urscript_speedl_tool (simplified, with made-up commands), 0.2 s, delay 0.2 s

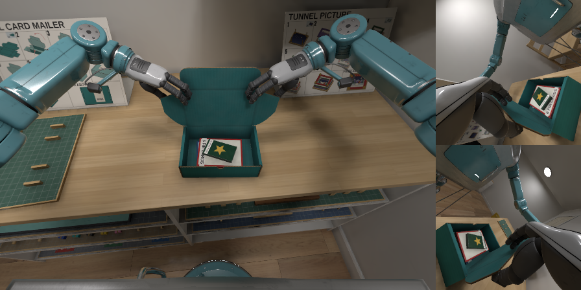R 123 351 409, -41 90 10, -85 -35 -39, 61, tips 15 9 124, 21 84 125, 5 85 126. L -114 353 405, 46 88 12, -83 38 41, 49, tips 14 -15 124, 21 -79 125, 4 -79 125. Base. Head 0 54. Camera 539, 0 81 58, 100 0 0

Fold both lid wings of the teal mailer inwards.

right: speedl(in_tool([0.022, 0.017, -0.003, 0.00, -0.30, 0.61]), a=5)
right: rq_move(95)
right: set_thumb([0.000, 0.000, 0.000])
right: set_index([0.000, 0.000, 0.000])
right: set_middle([0.000, 0.000, 0.000])
left: speedl(in_tool([0.018, -0.022, -0.008, -0.09, -0.23, -0.66]), a=5)
left: rq_move(119)
left: set_thumb([0.004, 0.010, 0.000])
left: set_index([0.000, -0.009, 0.000])
left: set_middle([0.000, -0.014, 0.000])
set_base([0.000, 0.000, 0.00])
set_head([0.00, 0.00])
